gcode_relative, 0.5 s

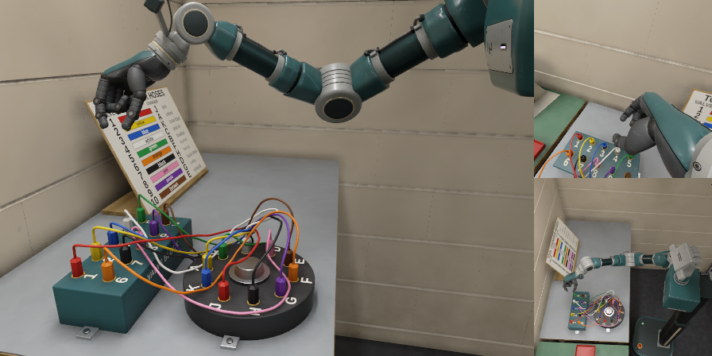R 680 54 288, -3 47 -88, 99 11 2, 15, tips 15 26 124, 15 68 125, 7 43 74, -10 40 66, -22 39 60. Base. Camera 223 578 404, 31 -90 -32, -95 -32 1

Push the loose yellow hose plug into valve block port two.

G91 G1 X-0.2 Y-1.2 Z2.3 A0.0 B0.0 C0.0 S14.4
